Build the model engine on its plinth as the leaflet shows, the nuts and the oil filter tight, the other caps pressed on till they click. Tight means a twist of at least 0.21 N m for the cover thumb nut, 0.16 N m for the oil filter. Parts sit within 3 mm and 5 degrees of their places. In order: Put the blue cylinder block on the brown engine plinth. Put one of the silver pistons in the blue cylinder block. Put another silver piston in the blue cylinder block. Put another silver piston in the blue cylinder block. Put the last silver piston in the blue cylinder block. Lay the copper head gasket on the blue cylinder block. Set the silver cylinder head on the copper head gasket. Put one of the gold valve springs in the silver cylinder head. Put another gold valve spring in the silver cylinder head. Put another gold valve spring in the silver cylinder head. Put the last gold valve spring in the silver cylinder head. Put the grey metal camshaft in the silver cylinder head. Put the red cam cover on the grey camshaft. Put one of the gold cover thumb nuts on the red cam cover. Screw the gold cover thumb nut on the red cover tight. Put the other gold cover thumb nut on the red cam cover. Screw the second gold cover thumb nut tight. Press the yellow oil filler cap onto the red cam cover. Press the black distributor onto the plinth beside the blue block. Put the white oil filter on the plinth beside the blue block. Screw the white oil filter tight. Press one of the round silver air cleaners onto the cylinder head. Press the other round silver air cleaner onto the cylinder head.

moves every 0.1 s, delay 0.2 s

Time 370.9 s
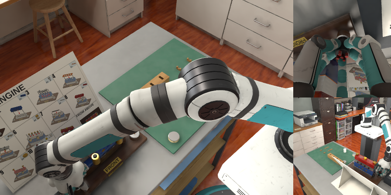C551 R444718343502598518414492550022t500483646i518495646m512517647r488516647l482495646e530603343

R502504501
R502504500
R502506500
R502507500
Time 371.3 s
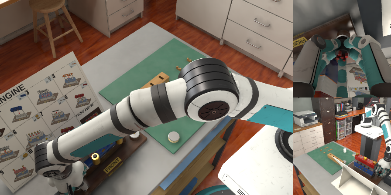C551 R444718343502598518414493550022t500482646i518494646m512517647r488516647l482495646e530603343

R503509500
R503510501
R501499500
hold
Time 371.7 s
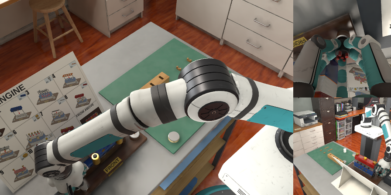C551 R444718343502598518414492550022t500483646i518495646m511517647r488517647l482495646e530604343

R501500501
hold
R503500501
hold
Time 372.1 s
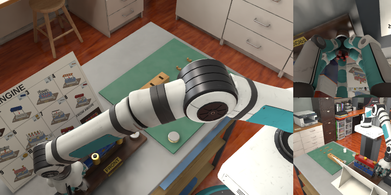C551 R444718343502598518414493550023t500483646i518494646m512517647r488517647l482495646e530603343

R503500501500499501500
R505499501499496502500
R506498501499493503500
R505499501499492504500
